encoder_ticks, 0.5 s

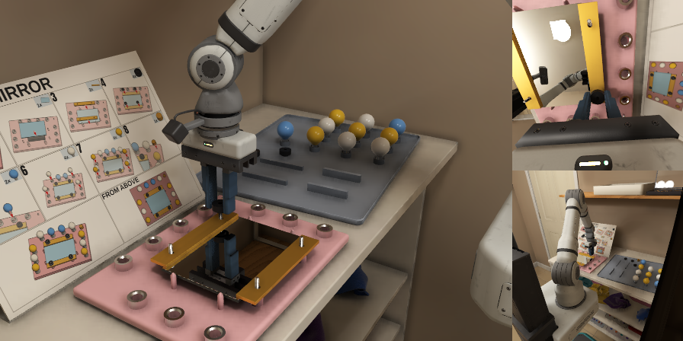R joints -27 38 102 0 41 -64, 543 251 74, 0 0 -100, 100 2 0, 25. Torso joints 510. Base. Camera 59 841 475, 52 -74 -41, -82 -58 0
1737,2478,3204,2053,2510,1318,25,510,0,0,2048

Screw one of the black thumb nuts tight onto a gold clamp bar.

1737,2492,3204,2053,2495,1318,0,510,0,0,2048
